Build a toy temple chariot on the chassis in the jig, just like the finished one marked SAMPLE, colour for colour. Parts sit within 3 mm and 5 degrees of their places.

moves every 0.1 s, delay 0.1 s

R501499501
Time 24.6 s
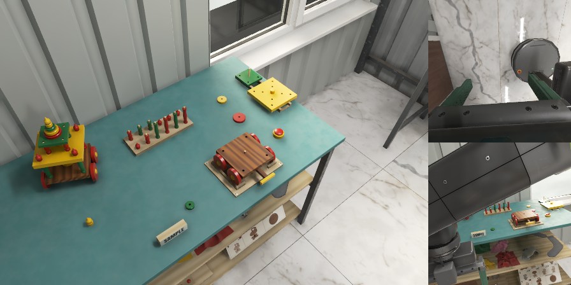C549 R563723246500600500576500565110e642622267

B502500500
B508499500
R500500501 B516498500
B524497500
B532496500
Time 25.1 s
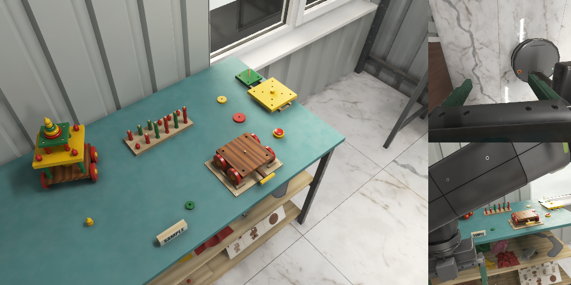C549 R560723249500600500576500565110e640622270

B539495500
B545495500
B551494500
B556493501
B561493501
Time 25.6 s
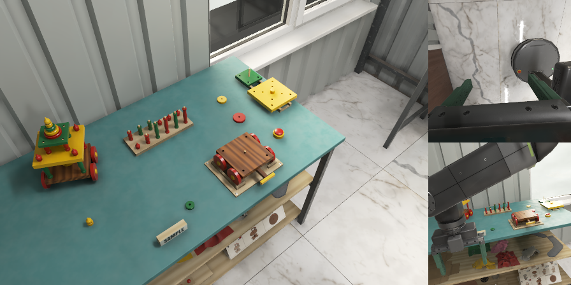C549 R547723269500600500576500565110e628622288

B565492500
B568492500
B569492500
B570492500
B570491500
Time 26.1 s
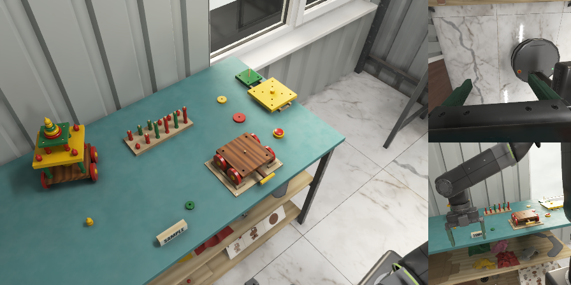C549 R527723300500600500576500565110e608622318

B570491500
B568492500
B565493501
B561493501
B557493500
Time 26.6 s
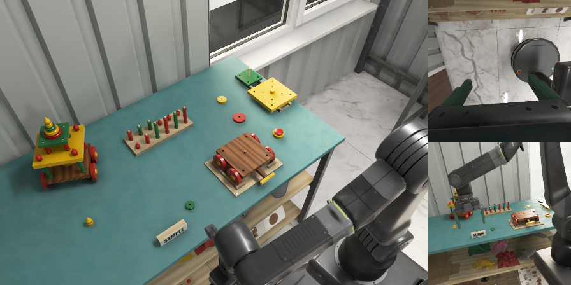C549 R506723330500600500576500565110e587622349

B551494500
B545494500
B539495500
B533496500
B525497500
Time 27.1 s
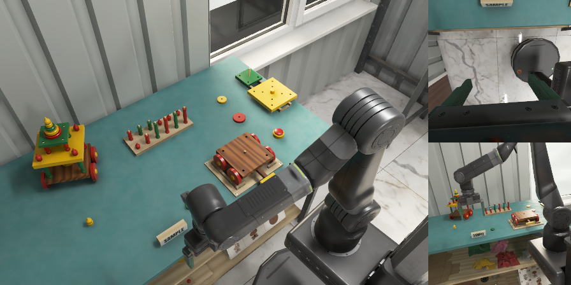C549 R492723352500600500576500565110e572622372

B517498500
B509499500
hold
hold
hold
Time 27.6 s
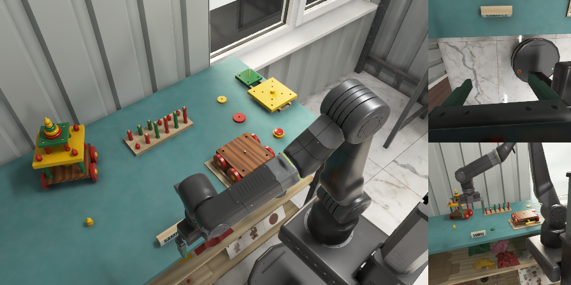C549 R488723357500600500576500565110e568622379

hold
hold
R505501509500500500460
R510504519500500500460
R517506532500500500460
R523508542500501500500
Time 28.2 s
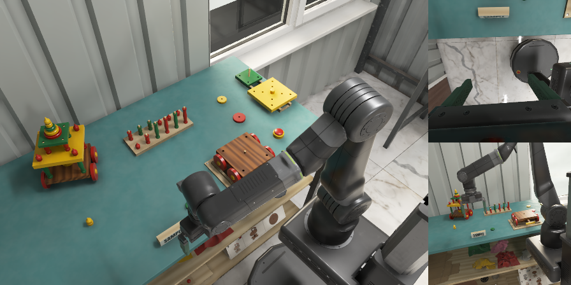C549 R491724362500600500576500565110e571620382

R526509547
R526510548
R526510548500501500466
R526510548
R526510548
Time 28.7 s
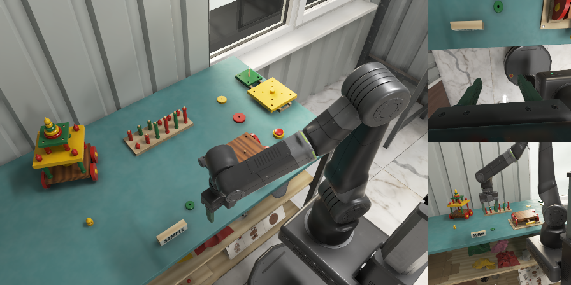C549 R504729385500600499577500564068e580618389

R526510549
R525510549501501500500
R525510548
R526510548
R526510549
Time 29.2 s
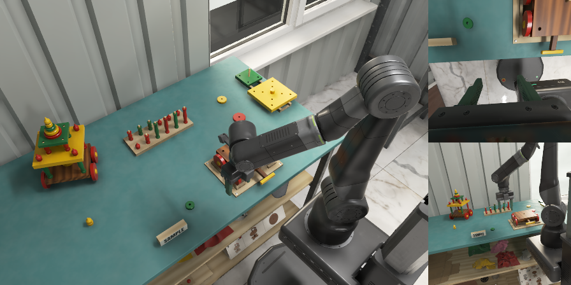C549 R518735411500600499578501563068e587618393

R526510549
R525510549501501500500
R525510548
R525511549
R525511549502501499500
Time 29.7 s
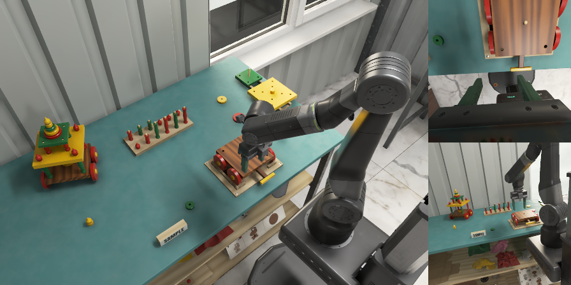C549 R532740436499600499578502562068e586618396

R525510549
R525510549
R525510549
R525510549501501499500
R526510549
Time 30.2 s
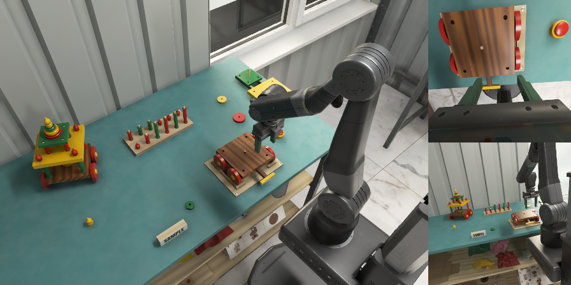C549 R546746462500600499579501562068e579620408

R526510549
R525510549500501500500
R525511549
R525512548
R524515545
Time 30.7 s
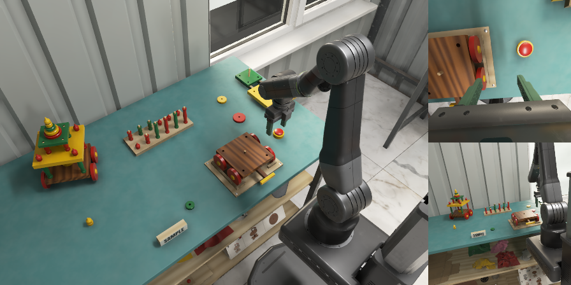C549 R560752489499600499580501560068e576625428

R521520540
R513522526
R505520511
R501511502
R500503499501501500500
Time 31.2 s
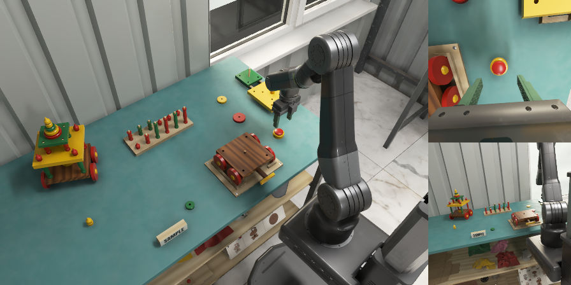C549 R569762505500600499580501560068e575633445

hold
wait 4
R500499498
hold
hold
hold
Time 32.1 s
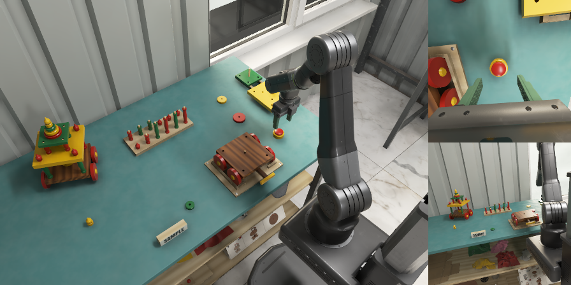C549 R569763505500600500580501559068e575634446

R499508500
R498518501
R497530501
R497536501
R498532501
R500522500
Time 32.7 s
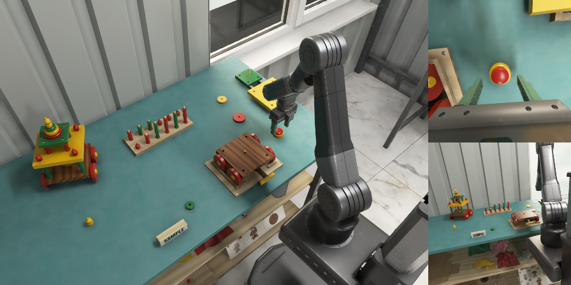C549 R568775506500600499580501559068e571640454

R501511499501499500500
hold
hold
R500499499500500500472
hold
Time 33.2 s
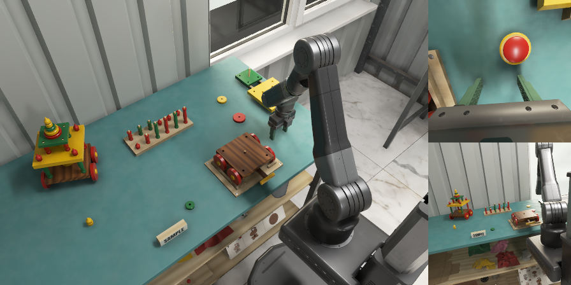C549 R568781506500600500580500560068e570643458

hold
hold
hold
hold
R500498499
